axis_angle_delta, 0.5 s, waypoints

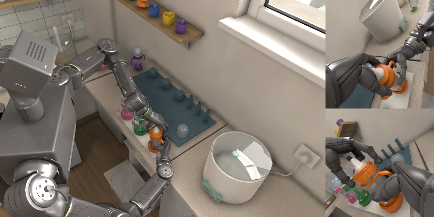R 443 189 72, -54 83 -14, 84 54 0, 51, tips 12 8 105, 18 72 105, 3 72 105, -10 72 102, -23 70 92. L 442 192 122, -2 0 -100, -99 12 2, 67, tips 12 1 105, 20 -79 105, 6 -79 106, -8 -34 55, -17 -33 50. Base. Camera 336 -524 1028, 12 68 -72, 99 -13 5

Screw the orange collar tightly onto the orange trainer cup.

right position: 0.0 0.0 0.0; gripper: 3.7; thumb: 0.0 2.6 -0.5; index: -0.1 -1.4 -0.1; middle: 0.0 -0.8 -0.1; ring: 0.1 -0.4 0.0; little: 0.0 0.0 0.0
left position: 0.2 -0.5 -0.2; rotation: -0.01 0.00 1.00 45.9; gripper: 6.7; thumb: 0.0 0.1 0.0; index: 0.0 0.0 0.0; middle: 0.0 0.0 0.0; ring: 0.0 0.0 0.0; little: 0.0 0.0 0.0
base: 0.0 0.0 0.0
